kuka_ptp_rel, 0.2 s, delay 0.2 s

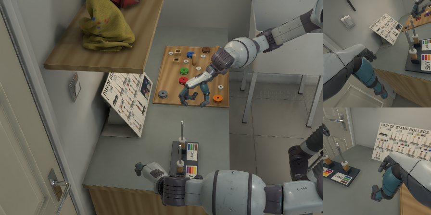R joints 47 36 -48 116 28 -63 63, 645 -4 118, 3 43 -90, 100 7 7, 34, tips 23 20 139, 23 96 140, 9 55 93. L joints 65 64 -55 74 119 -48 -61, 766 486 149, 18 -19 -97, -67 70 -26, 119, tips 22 14 152, 30 -130 154, 6 -130 154. Torso joints 526. Base. Camera 598 1230 1225, 12 -73 -67, -99 -13 -4

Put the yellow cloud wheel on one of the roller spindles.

R: PTP_REL {A1 -4.89, A2 4.26, A3 3.34, A4 2.83, A5 -3.11, A6 -1.09, A7 5.44}
R: GRIP(34.6)
L: PTP_REL {A1 -0.16, A2 -0.10, A3 -0.05, A4 -0.16, A5 0.04, A6 0.02, A7 -0.13}
SET_torso({t1 1.0})
